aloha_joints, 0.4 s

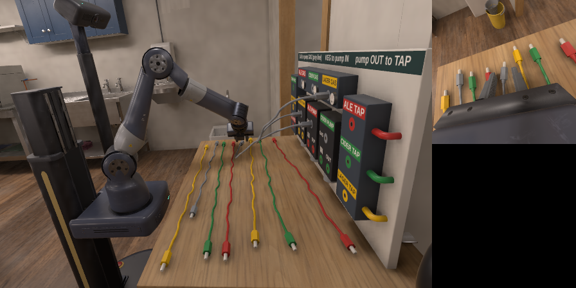R joints -19 35 88 56 52 -102, 496 305 34, 4 71 -70, 100 -6 0, 35. Torso joints 352. Base. Camera 490 -758 404, -10 94 -34, 99 7 -10
[-0.331, 0.618, 1.533, 0.979, 0.913, -1.785, 0.32, 0.352, 0.000, 0.000, 0.000]

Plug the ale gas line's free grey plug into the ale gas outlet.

[-0.348, 0.649, 1.545, 1.013, 0.867, -1.812, 0.32, 0.352, 0.000, 0.000, 0.000]
